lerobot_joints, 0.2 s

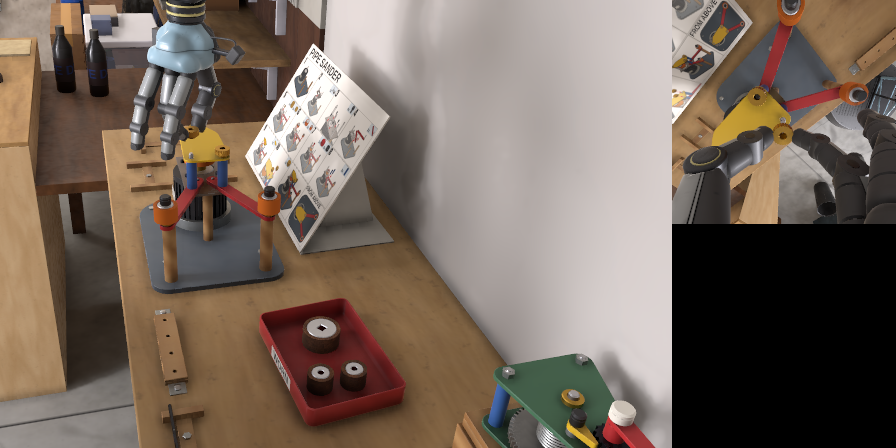R joints 40 23 42 115 -20 50 -172, 621 -51 1083, 0 0 -100, -100 -8 0, 20, tips 0 -24 175, 30 94 176, 0 19 178, -30 94 176. Torso joints 538. Camera -220 -833 1572, 75 43 -51, 53 -84 7
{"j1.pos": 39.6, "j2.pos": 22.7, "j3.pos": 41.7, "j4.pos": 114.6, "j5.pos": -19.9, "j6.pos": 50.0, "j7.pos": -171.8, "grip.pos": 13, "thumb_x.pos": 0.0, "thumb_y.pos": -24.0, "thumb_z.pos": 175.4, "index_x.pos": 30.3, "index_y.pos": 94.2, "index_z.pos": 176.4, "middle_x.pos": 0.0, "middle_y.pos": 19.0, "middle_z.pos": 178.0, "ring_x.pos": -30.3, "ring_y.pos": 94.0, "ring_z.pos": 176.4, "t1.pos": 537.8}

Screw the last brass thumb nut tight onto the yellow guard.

{"j1.pos": 39.6, "j2.pos": 22.7, "j3.pos": 41.7, "j4.pos": 114.6, "j5.pos": -19.8, "j6.pos": 49.9, "j7.pos": -171.7, "grip.pos": 3, "thumb_x.pos": 0.0, "thumb_y.pos": -16.7, "thumb_z.pos": 173.4, "index_x.pos": 30.3, "index_y.pos": 94.0, "index_z.pos": 176.5, "middle_x.pos": 0.0, "middle_y.pos": 6.9, "middle_z.pos": 173.0, "ring_x.pos": -30.3, "ring_y.pos": 93.3, "ring_z.pos": 176.9, "t1.pos": 537.8}
